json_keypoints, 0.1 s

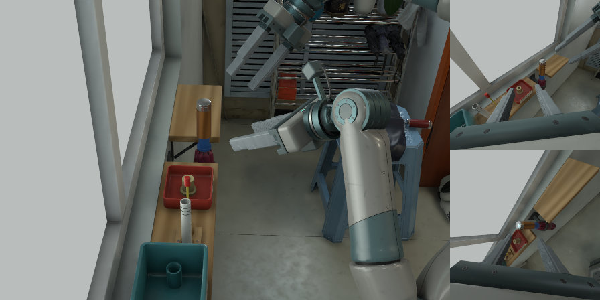R 638 -66 182, 58 36 -73, -58 -45 -68, 70. L 616 158 187, 68 -47 -57, -57 -82 0, 56. Camera 598 1040 831, 6 -79 -61, -100 -8 2
{"right": {"points": [568.0, -109.4, 269.3, 664.0, -46.2, 212.4, 611.6, -86.5, 150.9]}, "left": {"points": [535.1, 214.2, 255.6, 594.6, 126.8, 187.1, 638.1, 189.6, 187.3]}}

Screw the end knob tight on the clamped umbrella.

{"right": {"points": [561.7, -112.0, 267.5, 657.9, -46.0, 214.1, 609.5, -88.7, 150.8]}, "left": {"points": [535.3, 214.4, 255.6, 594.8, 127.2, 186.9, 638.2, 190.1, 187.2]}}
